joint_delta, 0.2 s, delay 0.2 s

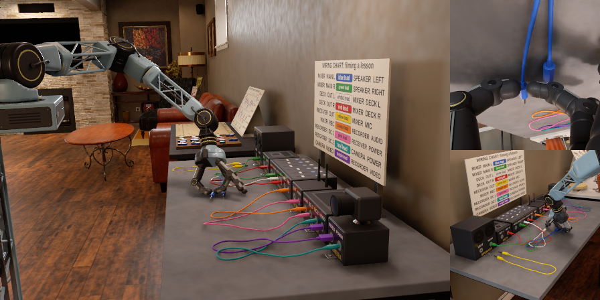R joints -53 83 -57 102 59 42 4, 665 -2 14, -6 -45 -89, 87 -46 18, 6, tips 0 -18 159, 30 106 170, 0 12 160, -30 107 170. Torso joints 643. Camera 285 -1398 469, 29 94 -20, 95 -30 -3

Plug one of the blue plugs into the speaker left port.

R494485489510490508497494t500515490i500487507m500480488r500488506
